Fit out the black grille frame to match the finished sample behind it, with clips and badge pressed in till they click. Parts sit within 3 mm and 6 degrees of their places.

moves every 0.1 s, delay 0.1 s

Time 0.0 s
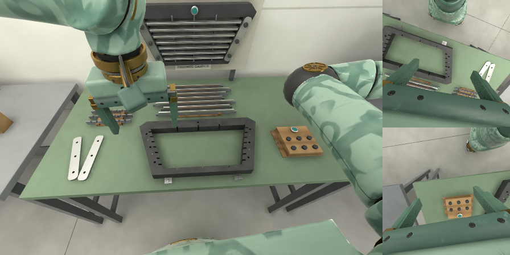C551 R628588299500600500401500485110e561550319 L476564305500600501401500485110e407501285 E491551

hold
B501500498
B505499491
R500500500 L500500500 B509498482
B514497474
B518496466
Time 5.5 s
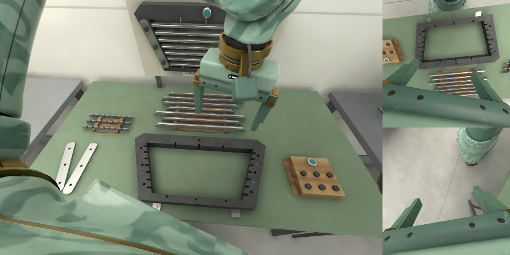C553 R619584205478594473460516590110e594568269 L518563306501600501408500540110e449501327 E523553

R468480480476533498500e499525484
R469473479472533497500e502525481
R471464480469532496500e507524477
R474450483464531497500e514521471
R476435489459529499500e522516465
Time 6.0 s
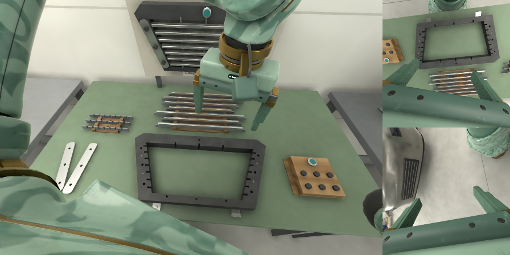C553 R603572194460577451515558580110e594581261 L518563306500600501408500540110e449501327 E523553

R478421499456527501500e529510461
R479415514456526504500e533503458
R478415531456527505500e534499454
R476423547457527507500e531497451
R474433562458528509500e529495446
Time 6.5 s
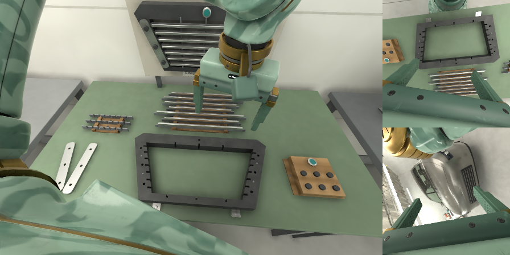C553 R591529201428524435536593495110e611584236 L518563306501600501408500540110e449501327 E523553

R474448570463528511500e525493441
R476464571470526513500e520492439
R478477565477524516500e515490441
R481486558482522517500e510489444
R483492554485521517500e508485448
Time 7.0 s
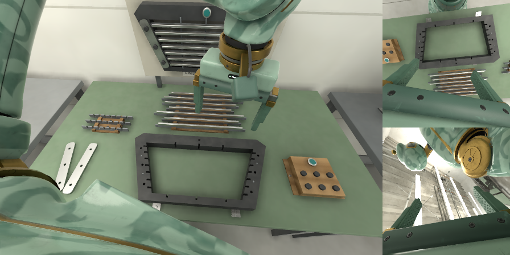C553 R580509232407481467506579439110e620581213 L518563306501600501408500540110e449501327 E523553

R485497555485522517500e507481452
R487504556483522516500e506477457
R489511559478522515500e506471461
R493517560472519515500e507467469
R498518555465513518500e508464477
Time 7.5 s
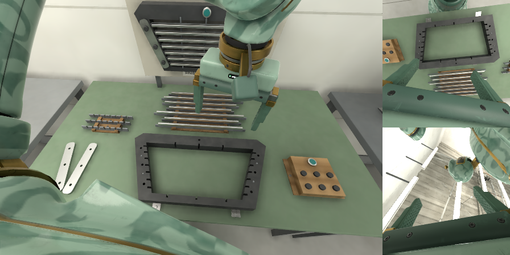C553 R573509260413452511462553424110e623570191 L518563306501600501408500540110e449501327 E523553

R504513545461505523500e508465484
R510505535461497527500e507471492
R516498528464492531500e505478498
R521493525466488535500e505480500
R525493524467487538500e504481502
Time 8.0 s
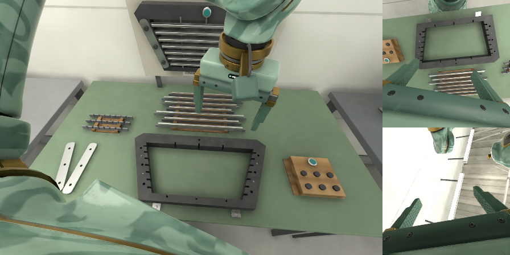C553 R577515283439439551457472414110e627553185 L518563306501600501408500540110e449501327 E523553

R528496525468487541500e504482502
R530502525469488541500
R531508525470489541500
R532515525470491542500e501484500
R532521524471492542500e501481500
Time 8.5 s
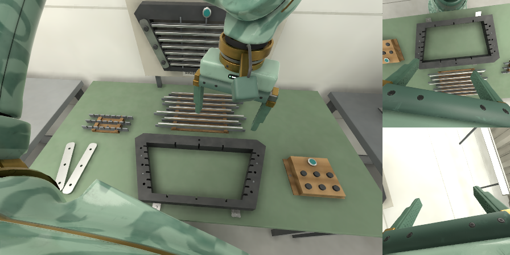C553 R590515294467438572511422438110e628547185 L518563306500600501408500540110e449501327 E523553

R531526521472494542500
R528529517472496540500
R524530514472497537500
R518523510473496532500e496469493
R509510504473494523500e492458488
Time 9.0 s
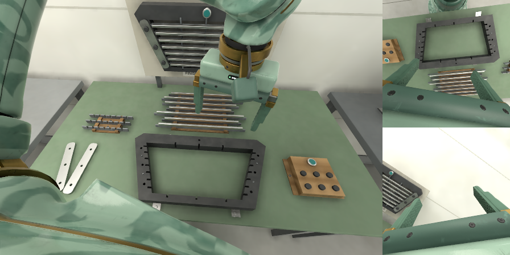C553 R604528304494465594572434480110e629536184 L518564306500600501408500540110e449501327 E523553

R498492496475492511500e486449482
R487480489477490501500
R480480485480489493500
R478484483481489487500
R478492481482489483500
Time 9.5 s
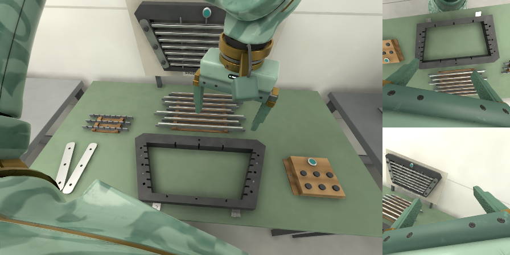C553 R601523301482508598582446520110e619509175 L518563306500600501408500540110e449501327 E523553

R479500479482489481500
R482508477482488480500
R485515476482486478500
R489521475482484477500e493490499
R493525474483482476500e496492502
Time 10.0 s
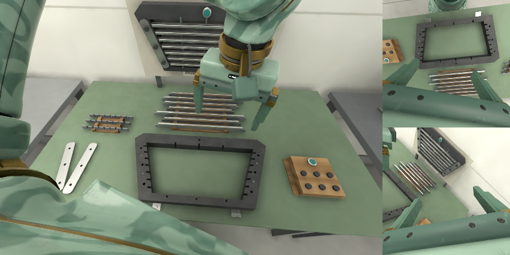C553 R591526289472547584553434554110e611499171 L518563306500600501408500540110e449501327 E523553

R496527473484480476500e499495504
R500527473485479477500
R503527473486477479500
R505525473486477480500
R508522474487477481500e506503507
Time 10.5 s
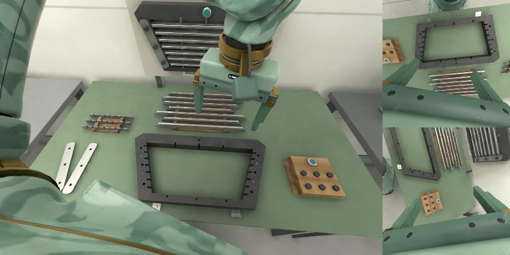C553 R589538277472576559507440580110e611498172 L518563306501600501408500540110e449501327 E523553

R510520475488477483500e507504507
R511518476489477484500e507505507
R512514477489479486500e506502506
R513511479490480487500e505502506
R513509481490481488500e505502506
